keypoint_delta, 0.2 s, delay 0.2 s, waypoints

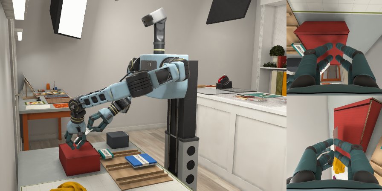R -270 366 1367, -75 58 -33, 52 82 25, 0, tips 18 -7 128, 19 4 128, -19 5 128, -19 -6 129. L -318 411 1233, -17 94 30, -91 -3 -42, 6, tips 18 11 131, 19 -11 131, -19 -10 131, -19 11 131. Base. Camera 552, 0 14 99, 100 -1 0

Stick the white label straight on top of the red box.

R449498468510515500518520504t500512494i500480488m500481489r500522487 L499500501498500498506500502t500500501i500500500m500500500r500500500 B500500500
